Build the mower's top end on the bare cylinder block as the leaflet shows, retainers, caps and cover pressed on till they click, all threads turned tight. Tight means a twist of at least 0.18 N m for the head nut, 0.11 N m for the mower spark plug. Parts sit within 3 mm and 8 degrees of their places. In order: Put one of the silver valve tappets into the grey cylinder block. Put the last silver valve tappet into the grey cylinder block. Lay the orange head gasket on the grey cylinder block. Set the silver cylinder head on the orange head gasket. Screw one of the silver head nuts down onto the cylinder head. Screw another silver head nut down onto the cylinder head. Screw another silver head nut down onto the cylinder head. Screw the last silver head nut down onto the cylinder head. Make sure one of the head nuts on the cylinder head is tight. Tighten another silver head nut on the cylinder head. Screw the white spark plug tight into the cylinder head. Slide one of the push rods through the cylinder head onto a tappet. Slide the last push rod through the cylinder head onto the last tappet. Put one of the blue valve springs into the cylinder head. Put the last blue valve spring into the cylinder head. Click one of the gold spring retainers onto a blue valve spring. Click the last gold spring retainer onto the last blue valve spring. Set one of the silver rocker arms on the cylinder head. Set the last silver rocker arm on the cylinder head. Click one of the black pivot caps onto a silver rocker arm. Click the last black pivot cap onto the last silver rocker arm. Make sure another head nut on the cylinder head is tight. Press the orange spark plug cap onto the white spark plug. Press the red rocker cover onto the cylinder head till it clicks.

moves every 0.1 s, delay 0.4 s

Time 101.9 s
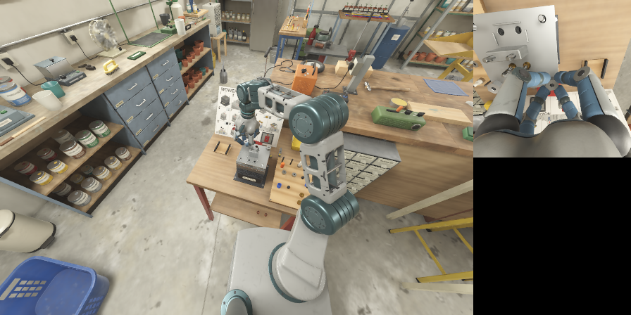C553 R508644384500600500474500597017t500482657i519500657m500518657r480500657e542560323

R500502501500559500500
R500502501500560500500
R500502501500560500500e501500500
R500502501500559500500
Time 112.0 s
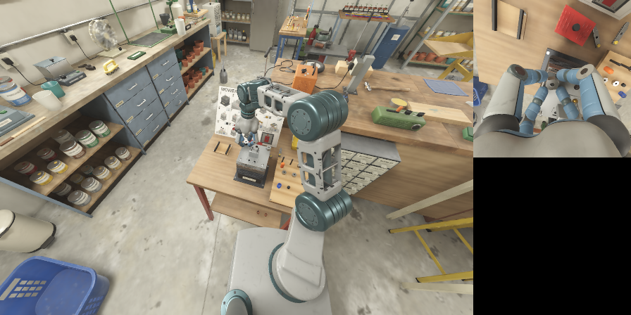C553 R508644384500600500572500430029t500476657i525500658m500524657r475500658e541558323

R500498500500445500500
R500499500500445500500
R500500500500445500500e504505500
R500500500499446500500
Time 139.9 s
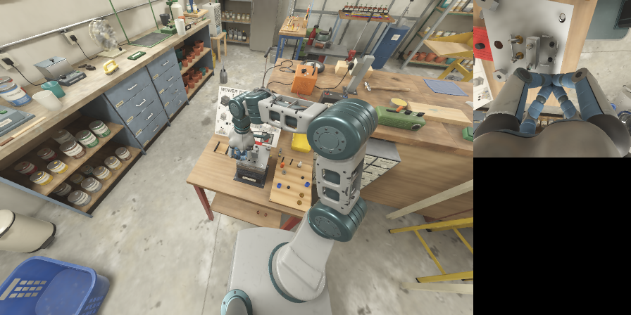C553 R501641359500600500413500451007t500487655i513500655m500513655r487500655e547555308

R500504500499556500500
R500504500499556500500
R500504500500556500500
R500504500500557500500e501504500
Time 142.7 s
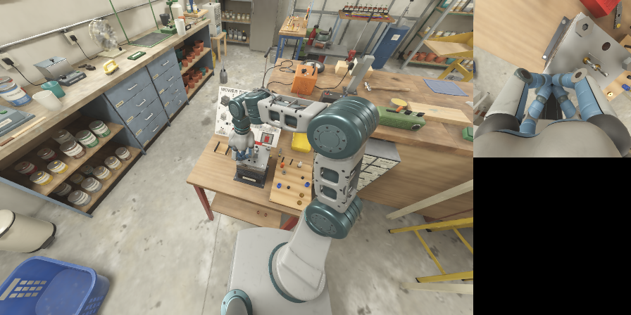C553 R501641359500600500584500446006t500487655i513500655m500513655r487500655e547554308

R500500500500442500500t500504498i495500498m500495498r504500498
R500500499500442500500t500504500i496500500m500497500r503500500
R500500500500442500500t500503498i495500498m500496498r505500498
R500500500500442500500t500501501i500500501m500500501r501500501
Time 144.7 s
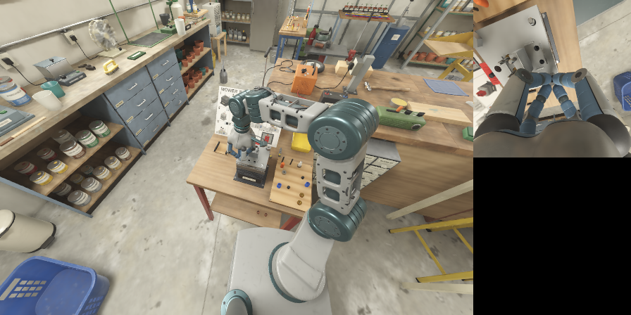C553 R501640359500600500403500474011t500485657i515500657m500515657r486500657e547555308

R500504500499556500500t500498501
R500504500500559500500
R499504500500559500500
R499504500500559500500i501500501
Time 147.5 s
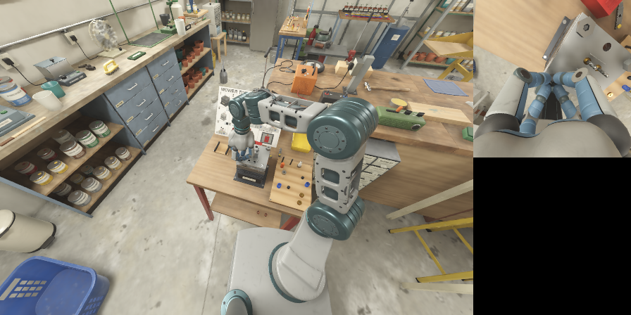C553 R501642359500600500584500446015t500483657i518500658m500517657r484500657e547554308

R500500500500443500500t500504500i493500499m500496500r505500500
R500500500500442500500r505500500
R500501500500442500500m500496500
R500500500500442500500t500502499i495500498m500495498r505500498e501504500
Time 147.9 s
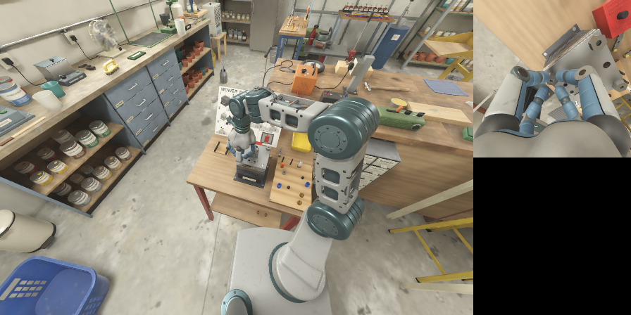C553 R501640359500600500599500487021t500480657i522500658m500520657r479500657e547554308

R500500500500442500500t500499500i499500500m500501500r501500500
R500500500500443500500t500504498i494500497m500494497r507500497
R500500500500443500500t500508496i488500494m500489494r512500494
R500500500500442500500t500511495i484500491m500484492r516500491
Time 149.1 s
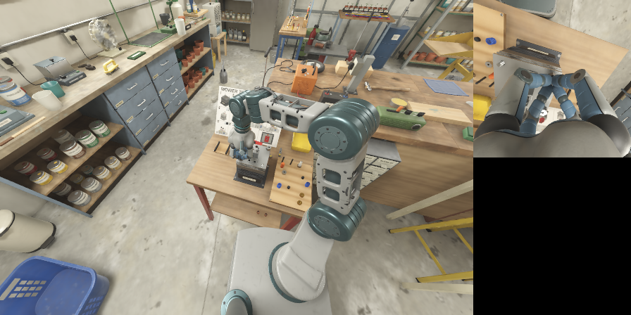C553 R501640359500600500424500565008t500486656i512500656m500513656r488500656e547554308

R500501500501446500500t500506498i491500495m500490495r509500495e501503499
R500504499500466499500t500496503i506500503m500504503r494500503
R500507499500492499500m500505503
R500506500500522500500
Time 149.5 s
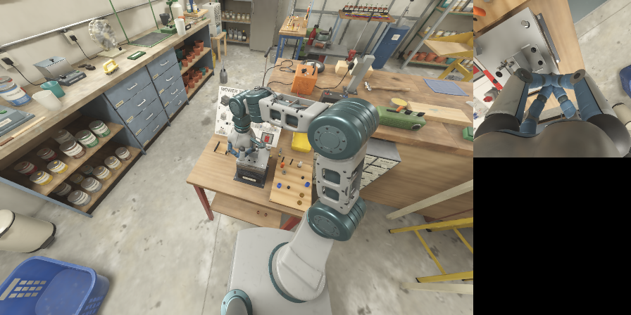C553 R501640359500600500401500485005t500488655i510500655m500512655r490500655e547554308

R500506501500545500500t500496502i505500502m500502501r496500502
R501506500500557500500r495500502
R500506500500559500500t500495502i505500502r497500501
R500506500499559500500i506500503r499500500
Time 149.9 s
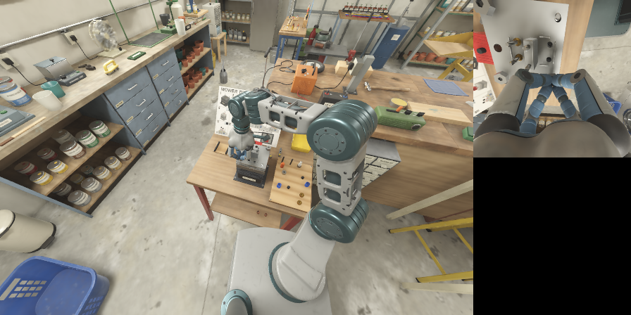C553 R501641359500600500412500452008t500487656i512500656m500515657r488500656e547555308

R500506500499559500500t500494503
R500506500500559500500i507500503r501500500e501504500
R500506499500559500500t500494504i508500504e501504500
R501506499500559501500t500493504
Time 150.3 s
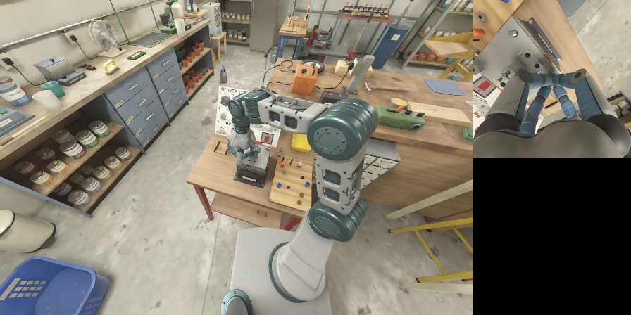C553 R501641359500600501404500529010t500487656i512500656m500516658r484500658e547555308

R500506501500559501500t500499500
R500506501500559500500t500503498i509500505
R500506501500559500500i510500505
R500506501500560500500i511500506
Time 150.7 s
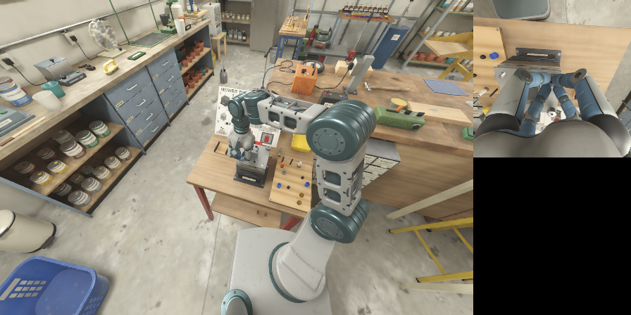C553 R500641359500600500459500591015t500482659i512500655m500516658r484500658e547556308

R501506501499560500500i512500506
R500506501499559500500
R501506501499559499500i513500506
R501506500499559499500i514500507
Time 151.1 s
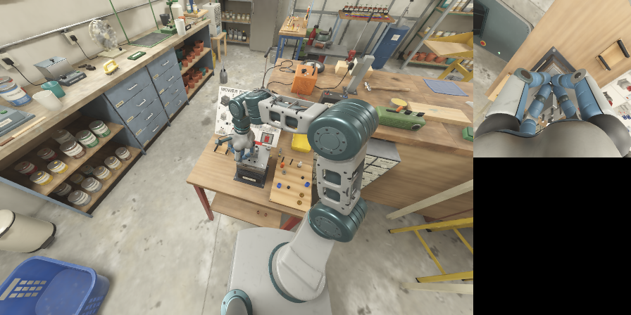C553 R501641359500600501542500591013t500484658i512500655m500516658r484500658e547555308

R501506500499559500500i515500507e500504502
R502506500500559500500
R501505500500555500500i505500502
R499504500499536500500i494500497
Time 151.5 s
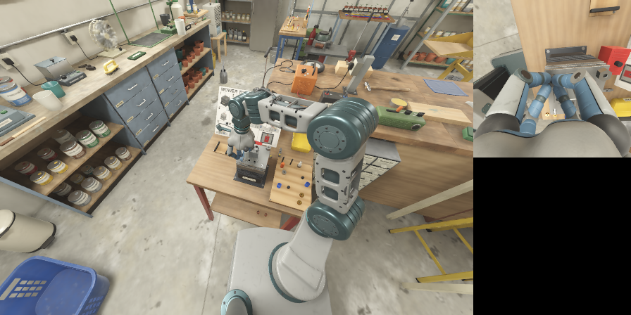C553 R500641359500600500596500527013t500484658i512500656m500516658r485500658e547554308

R500504500i491500496
R500504500500503500500t500501500i492500496
Rm500502502
hold
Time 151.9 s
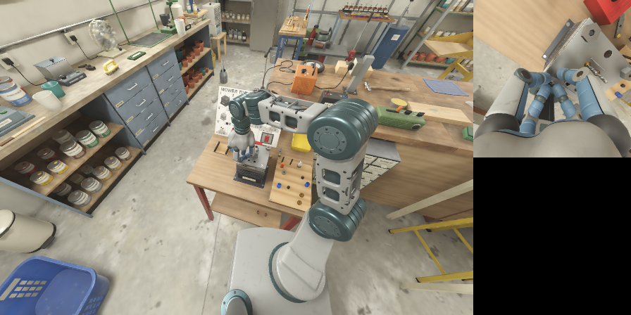C553 R501642359500600500587500451011t500484658i525500662m500514657r484500658e547555308

Rt500496500i502500499m500507502r496500500
R500500500i503500499m500508501r495500499
R500497500500497500500t500495500i503500500m500509502
R500496500500478500500t500498500
R500497500500457500500m500500499r500500501
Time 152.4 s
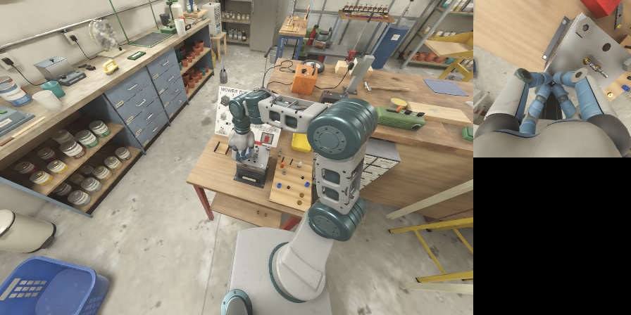C553 R501642359500600500584500446011t500484658i517500658m500514657r484500658e547555308

R499499500500446500500t500501500m500498499
R500499500500444500500t500505500i496500500m500493499r504500501
R500500500500444500500t500502499i498500499m500497499r502500499
R500500500500444500500t500505497i491500496m500492496r508500496
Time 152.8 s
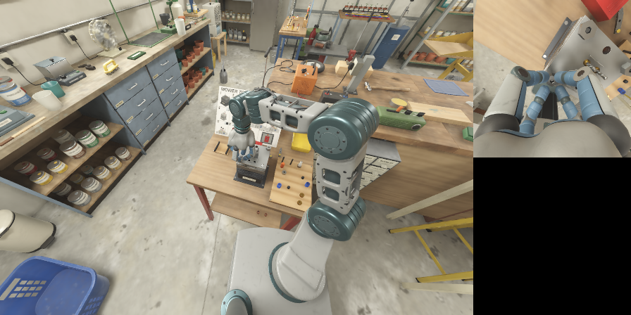C553 R501641359500600500591500458023t500480658i519500657m500522658r480500657e547554308

R500500500500444500500t500503499i497500499m500497499r504500498
R500500500500444500500t500506498i491500496m500491496r510500496
R500500500500444500500t500509497i488500494m500487494r513500494
R500500500500444500500t500509496i487500493m500486493r514500493
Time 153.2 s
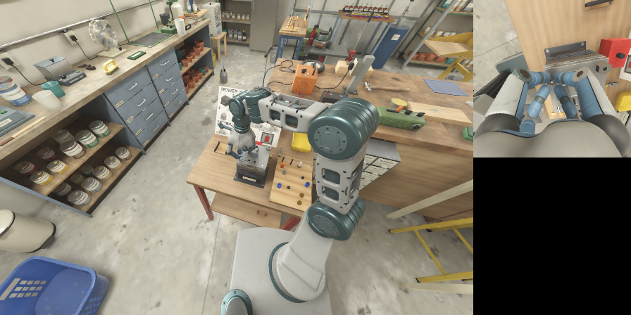C553 R501640359500600500593500537016t500483658i517500657m500518657r482500658e547554308

R500500500500444500500t500497502i503500502m500503502r497500502e501503500
R500501500500444500500t500498501i501500501m500501501r498500501
R501501500500444500500t500496502i505500503m500504503r495500503
R500500500500444500500t500498501
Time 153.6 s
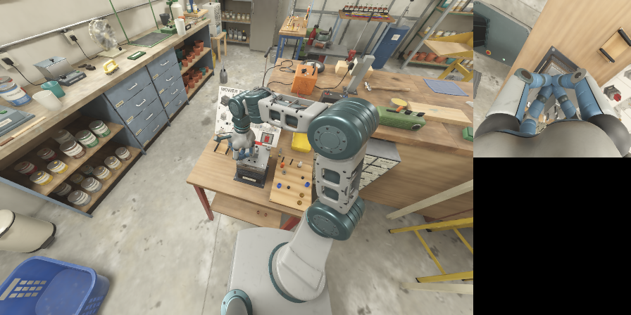C553 R501640359500600500535500594005t500488655i511500654m500512654r490500654e547554308

R500500500500444500500
R500500500500444499500
R500500500500444499500
R500500500500444500500
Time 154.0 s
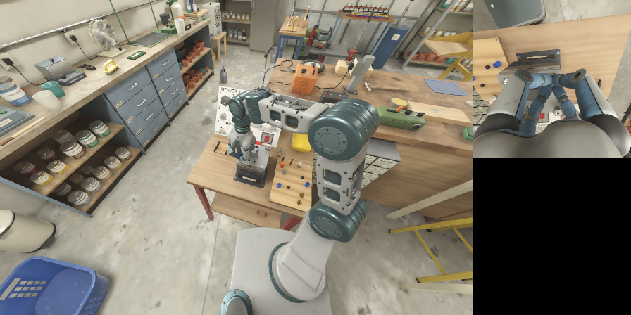C553 R501640359500600500455500589009t500486657i512500656m500514656r487500656e547555308

R500500500500444500500
R500500500500444500500e501504500
R500501500500444500500
R501500499500444500500
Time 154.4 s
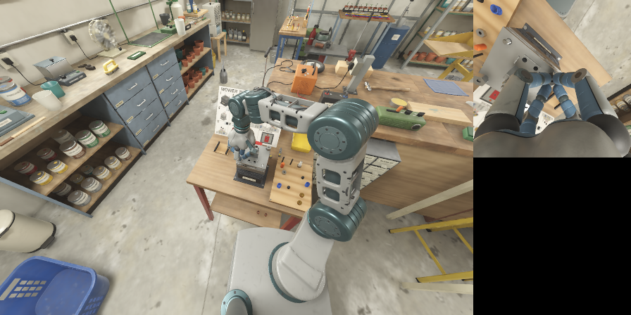C553 R501640359500600500404500527012t500485657i515500657m500516658r485500657e547555308

R500500500500444500500
R499501500500447500500
R500504500500467500500
R500507500501492500500
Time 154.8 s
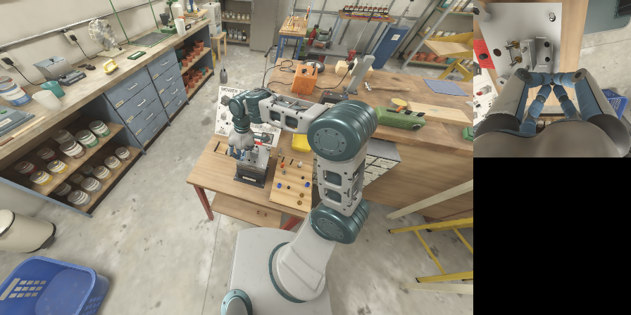C553 R501641359500600500415500447012t500485657i515500657m500516658r485500657e548556308

R500506500501521500500
R500505500500544500500
R500505500499555500500
R500504500499557500500r499500500
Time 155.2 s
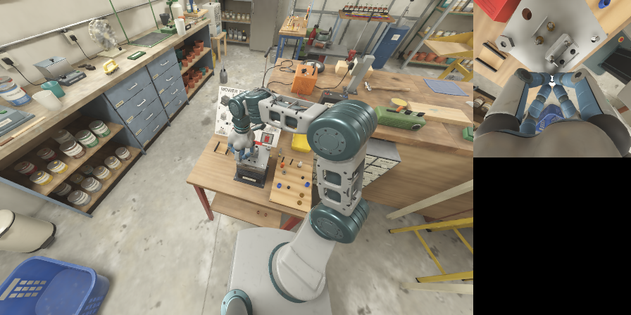C553 R501641359500600500469500405012t500485657i515500657m500516658r485500657e547556308

R500504500500558500500
R500505500500558500500e500502500
R500504500500557500500e500505501
R500504500499557500500t500499501
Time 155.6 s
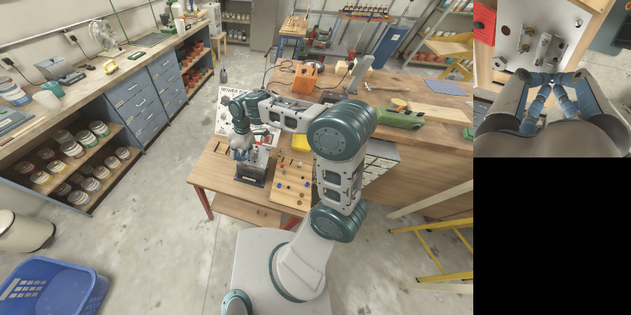C553 R501642359500600500427500432011t500485657i515500657m500515657r485500657e547555308

R500504500499557500500
R500504500500557500500
R500504500500558500500m500501500
R500504500500558500500
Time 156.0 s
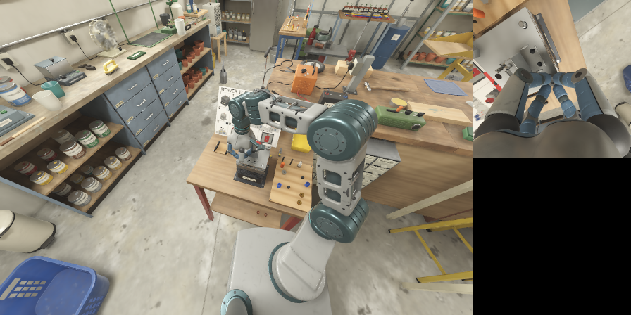C553 R501642359500600501400500508011t500485657i515500657m500515657r484500657e547556308

R500504500500557500500
R500504500500557500500
R500504500500558501500
R500504500500558501500
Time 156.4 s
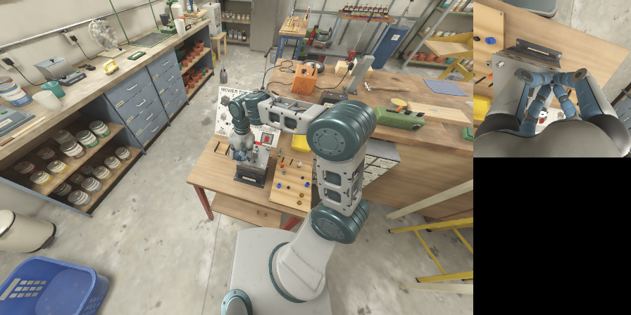C553 R501642359500600500439500579011t500485657i515500657m500515657r484500657e547556308

R500504500500557500500
R500504500499557500500
R500504500499557500500i501500501r501500501e500502501
R500504500500557500500e500503500
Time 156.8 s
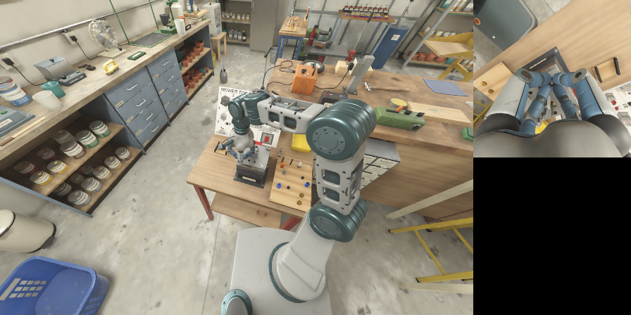C553 R501642359500600500518500598012t500484658i515500657m500516657r484500657e547555308

R500504500500558500500e500501500
R500504500500558500500e500500500
R500504500500557500500m500501501e500500500
R500504500500553500500m500501501e500500500
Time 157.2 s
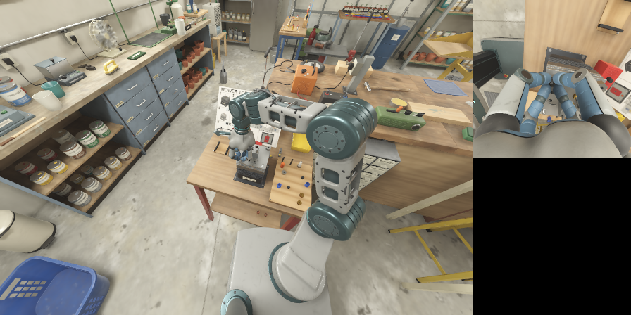C553 R501642359500600500584500554012t500484658i515500657m500516657r484500657e547555308

R500504500500534500500e499501501
R500504500500514500500r499500500
Ri500500499
Rt500500499
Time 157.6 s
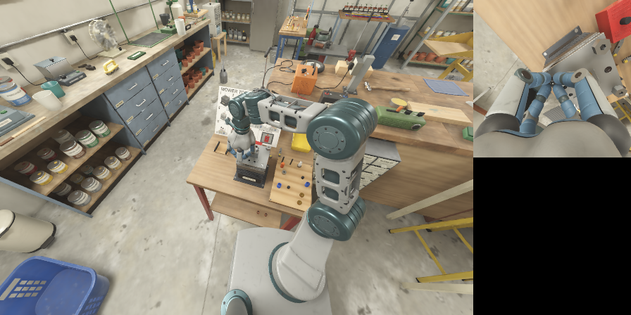C553 R501642359500600500596500474012t500484658i516500658m500515657r485500658e547555308

Rt500496499i504500499m500505500r495500500
R500500500t500495499m500506500r494500500
R500496500500497500500i504500500m500506501r493500501
R500495501500478500500t500499500m500502500
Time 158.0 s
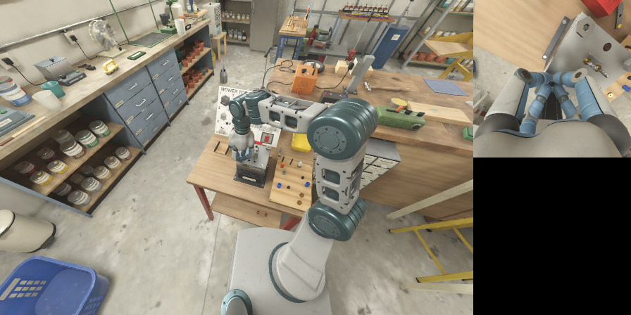C553 R501642359500600500584500446013t500484658i516500658m500516658r485500657e547555308

R500496500500457500500i500500501m500499500r499500500
R500499500500446500500t500501501r501500500
R500500500500444500500t500504501i496500501m500495500r506500500
R500500500500444500500i495500500
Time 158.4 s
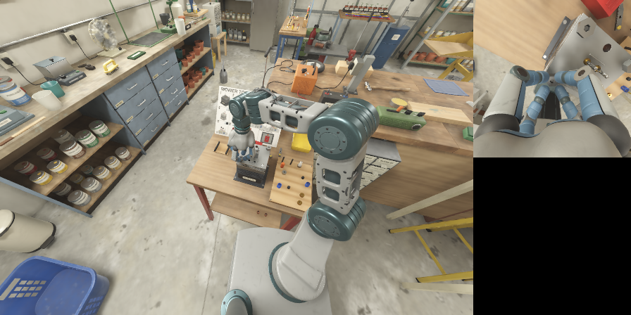C553 R501641359500600500587500451022t500480657i520500657m500521658r479500658e547554308

R500500500500444500500t500502499i496500498m500496498r503500498
R500500500500444500500t500506497i489500495m500490496r509500496
R500500500500444500500t500501500i499500500m500499500r501500500
R500500500500444500500
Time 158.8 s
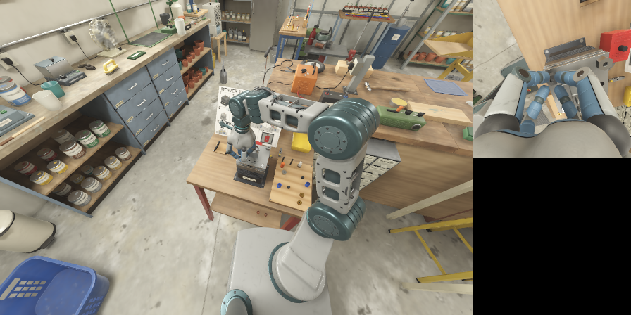C553 R501640359500600500596500527017t500482658i518500658m500518658r481500658e547554308

R500500500500444500500
R500500500500444500500
R500500500500444500500e501503500
R500500500500444500500
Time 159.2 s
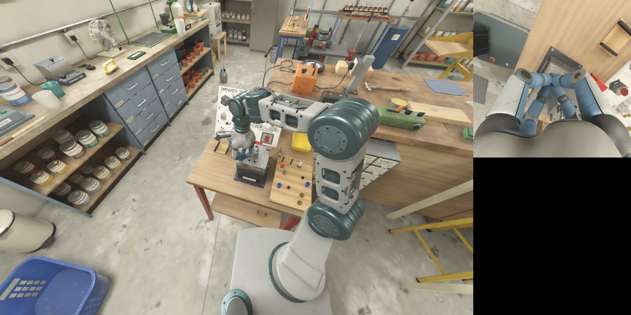C553 R501640359500600500545500589009t500486657i513500656m500513656r486500656e547554308

R501500500500444500500
R500501500500444500500
R499501500500444500500
R500500500500444500500
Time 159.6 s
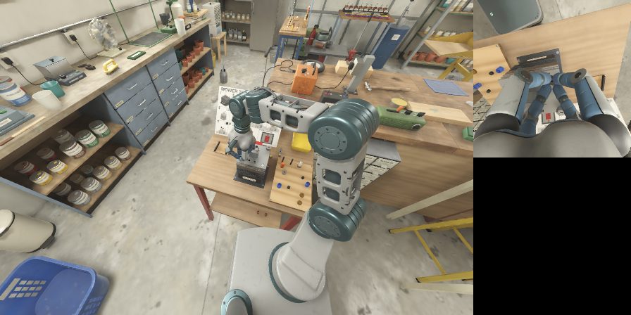C553 R501640359500600500464500593012t500484658i515500657m500515657r485500657e547555308

R500500500500445500500
R500500500500445500500
R500500500501444500500
R500500500501444500500
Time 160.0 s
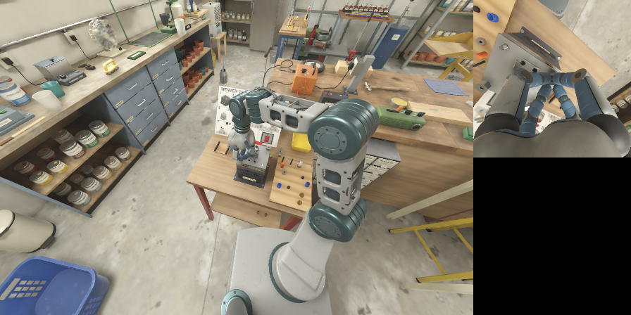C553 R501640359500600500407500537012t500484658i515500657m500515657r485500657e547555308

R500500499500444499500
R500500500500444499500e501504499
R500500500500444500500
R501500499500444501500
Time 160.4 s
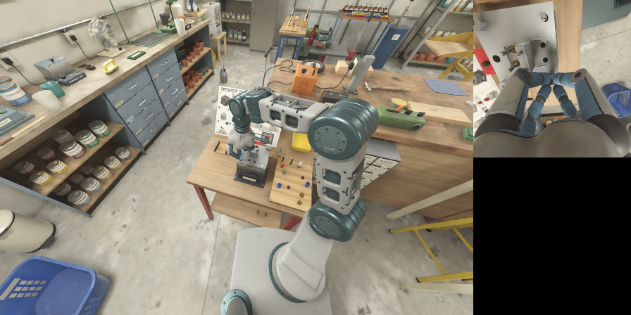C553 R501640359500600500410500456012t500484658i515500657m500515657r485500657e547555308

R500500500500444500500
R500500501500444500500
R500501500500448500500
R500504500500467500500
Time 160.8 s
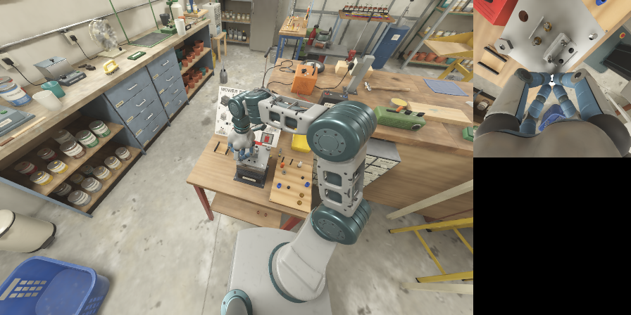C553 R501641359500600500471500404012t500484658i515500657m500515657r485500657e547556308

R500507500500491500500
R500506500500520500500
R500504500500542500500i501500500
R500504500500553500500
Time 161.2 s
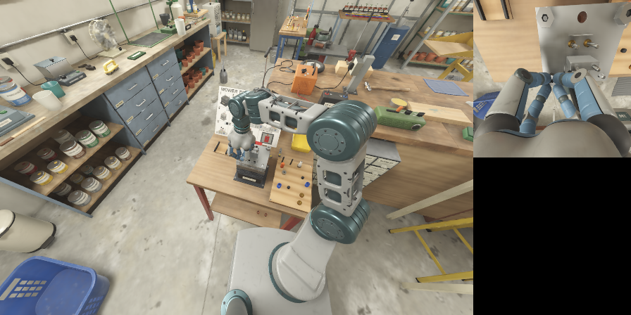C553 R501641359500600500546500411012t500484658i515500657m500515657r485500657e547556308

R500504500500555500500
R500504500500555500500i501500501m500501501e501504500
R500504500500555500500i502500501
R500504500500555500500m500502501r499500501
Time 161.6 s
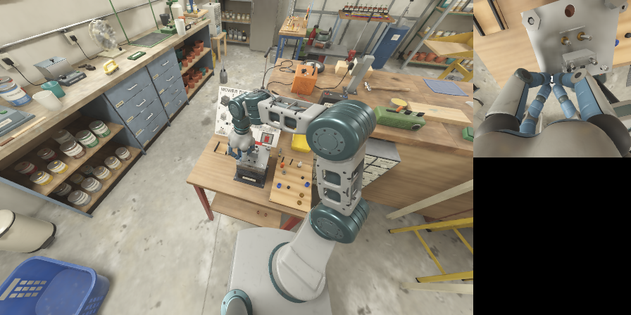C553 R501642359500600500513500401011t500484658i515500657m500515657r485500657e547556308

R500504500500555500500
R500504500500554500500
R500504500499554500500t500501500
R500504500499555500500
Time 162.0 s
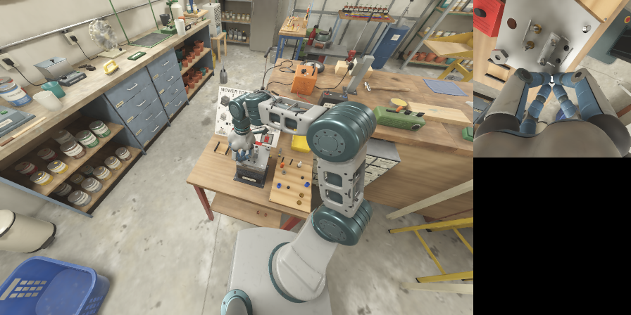C553 R501642359500600500438500422011t500484658i515500657m500514657r485500657e547557308

R500504500499555500500
R500504499500555500500t500499500i499500500m500502501
R500504499500555500500r500500499
R499504499499554500500
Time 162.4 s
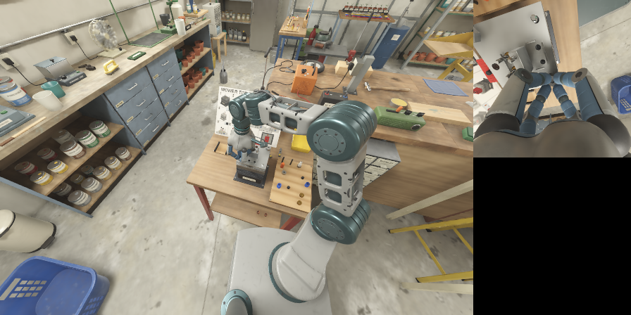C553 R501642359500600500401500489011t500485657i516500658m500515657r484500658e547556308

R500504500499554500500t500498501m500501501e500502501
R500503500500555500500i499500500r501500500e501502499
R500503500500551500500t500499501
R501504500500533501500m500499500
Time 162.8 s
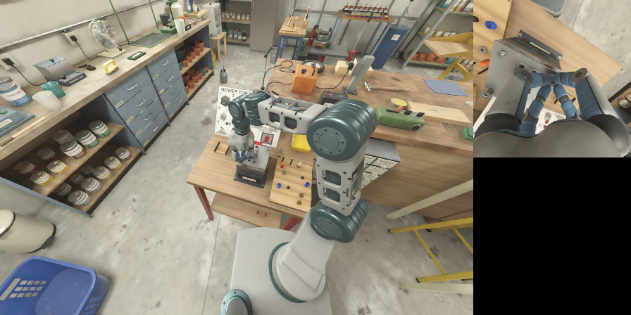C553 R501642359500600501423500563012t500485657i516500658m500516658r484500658e547555308

Rm500498499
R500504500500503500500m500497499
hold
Rt500500501i499500499r499500501
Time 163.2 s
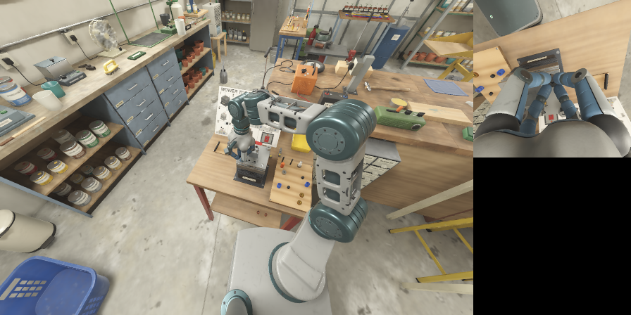C553 R501642359500600500484500599015t500484657i516500658m500518659r486500657e547555308

R500503500t500494501i505500499m500503498r492500501
R500501500t500492501i506500499m500504498r491500501
R500498500t500492500r492500500
Rt500492499i506500500m500507499r494500499
Rt500497499m500505500r497500499
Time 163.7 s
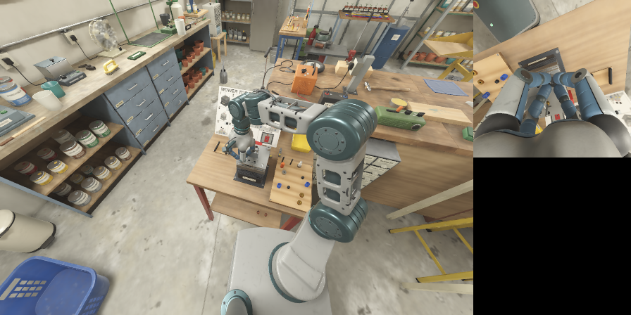C553 R501642359500600500489500599014t500484658i516500658m500517659r485500657e547555308

Rt500499500m500503501
R500501500m500501501
R500506500t500501500
R500510500
